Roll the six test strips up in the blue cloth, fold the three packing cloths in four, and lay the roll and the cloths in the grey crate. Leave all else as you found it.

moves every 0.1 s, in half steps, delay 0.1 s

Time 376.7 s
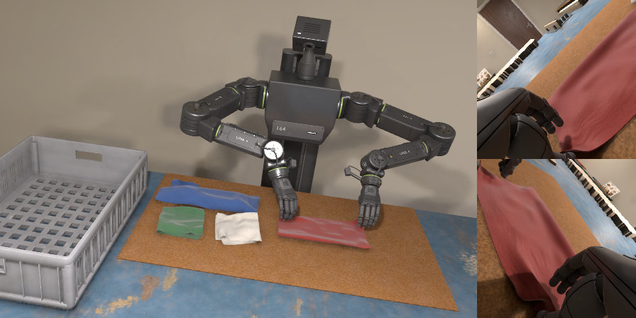C524 R558693588502600496548495412029t513518604i518560605m503559605r490560602l477563592e475638636 L617692587497598483516517597031t513483604i518439605m503439605r490439602l477436592e688639654

Rt500504500i500495500m500495500r500495500l500495500 L497500500t500496500i500504500m500504500r500505500l500503500
Rt500504500i500495500m500495500r500495500l500495500 Lt500496500i500504500m500504500r500505500l500503500
Rt500504500i500495500m500495500r500495500l500494500 Lt500496500i500504500m500504500r500505500l500504500
Rt500504500i500495500m500495500r500495500l500494500 Lt500496500i500504500m500504500r500505500l500505500
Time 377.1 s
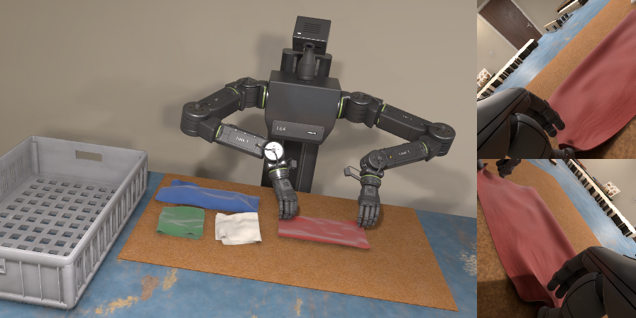C524 R558693588502600496548495412018t513522604i518553605m503553605r490553602l476556592e475639635 L617692587497598483516517597022t513478605i518444605m503444605r490446602l477439592e688639654

Rt500504500i500495500m500495500r500495500l500494500 Lt500496500i500504500m500504500r500505500l500505500
Rt500504500i500494500m500495500r500495500l501494500 Lt500496500i500504500m500504500r500505500l500506500
Rt500504500i500494500m500495500r500494500l501494500 Lt500495500i500504500m500504500r500505500l500506500
Rt499505500i500494500m500495500r500494500l500494500 Lt500495500i500504500m500505500r500505500l500506500
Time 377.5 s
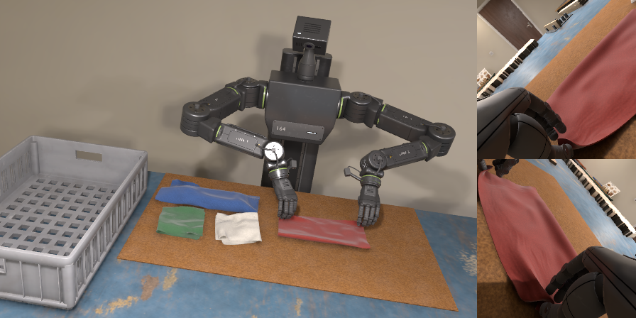C524 R558693588502600496548495412007t513527604i518547606m503547605r490547602l476549592e475639635 L617692587497598483516517597012t513474605i518449605m503449605r490452602l477446592e688639653

Rt499505500i500494499m500495500r500494500l500494500 Lt500495500i500505500m500505500r500505500l500506500
Rt500505500i500494498m500494500r500495500l500495499 Lt500495500i500505500m500505500r500505500l500506499
Rt500507499 Lt500495500i500505500m500505500r500505500l500506499
Rt500505499i499497499m501497499 Lt500495500i500505500m500505500l500506500
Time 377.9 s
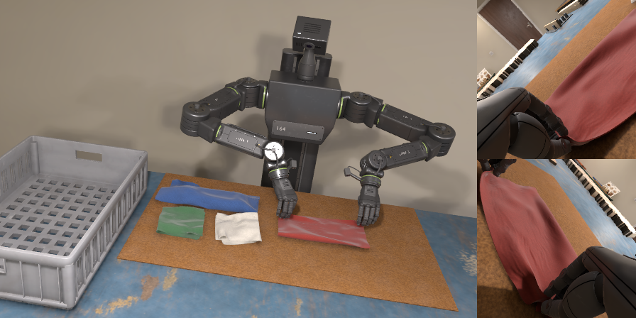C524 R558693588502600496548495412001t513529605i518542606m503542606r490540603l477542592e475639635 L617692587497598483516517597001t513468605i518454605m503455605r490458603l476453592e688639653

Rt501510497i499494498m501496497l500499500 Lt500494500i500506499m500505500l501505500
Rt501514495i499491497m501495497 Lt500493499i500506498m500505500
Rt501515495 Lt500493498i499504499m501502499
Lt500486496i499508497m501505498r500501500
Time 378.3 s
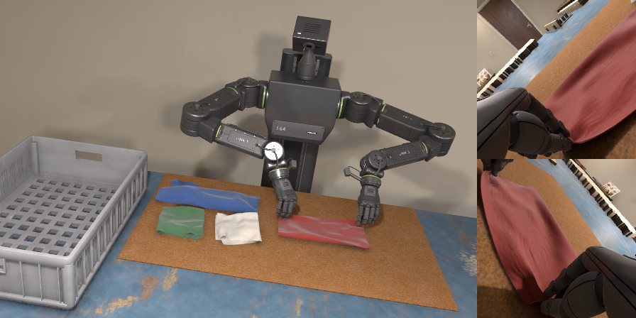C524 R558693588502600496548495412000t513530605i518542606m503542606r490539603l477540591e475639635 L617692587497598483516517597000t513466606i518457606m503459606r490461602l477460592e688639654

Rm501494497 Lt501483494i498510496
Lt501484495m500505498
hold
Rt501518494i498490496m501493497 L499496502t501483494i499511496m500504498
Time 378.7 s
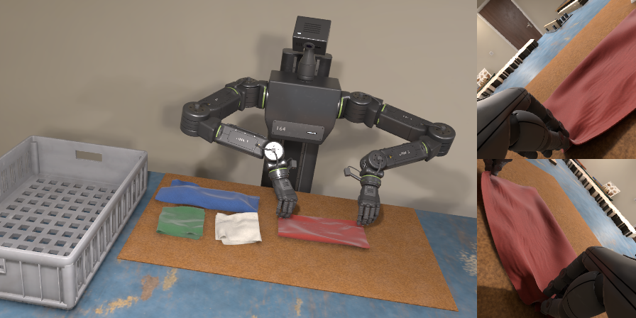C524 R558693588502600496548495412000t513530605i519542605m503542607r490539603l477540591e475639635 L617692587497598483516517597000t512463605i517457606m503461606r490462602l477460592e688639654

R501492496498500499500t502524490i497487494m501491495e505490496 L499490494500502500500t503477490i499514494m501506497
R503482490t502525490i497486494 L498482489t503476489i499515493
R503474482497498498500t502526489 L498476479500504500500t503476489i498515493m501505497
R502470480497496498500 L497472476500504500500
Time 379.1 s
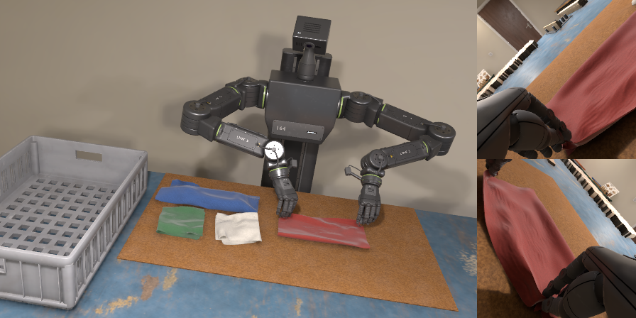C524 R558692587502600495548495412000t513532605i519541605m502538605r490539603l477540591e475637635 L617691586497599483517517597000t512456603i520462604m503463605r490462602l477460592e688639653

R503468478497496498500 L497470473500506500500
R503468478497496498500 L496470475500506500500
R503472482 L497474480
R501480488497498498500 L498482486
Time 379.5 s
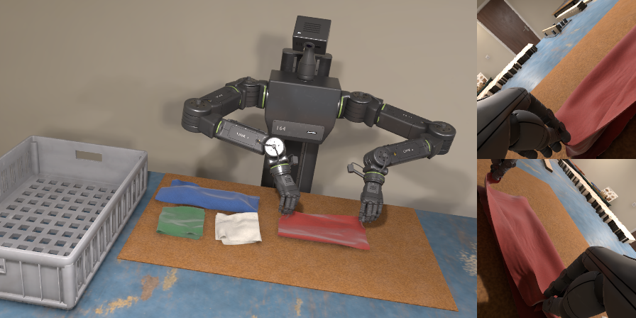C524 R559687583503600493550493414000t512532605i517542605m502538605r490539603l477540591e476635634 L616686581496599484520517596000t511454602i519462604m502463605r490462602l477460592e687637651

R500486493 L499488492498502499500t504485493
hold
hold
hold
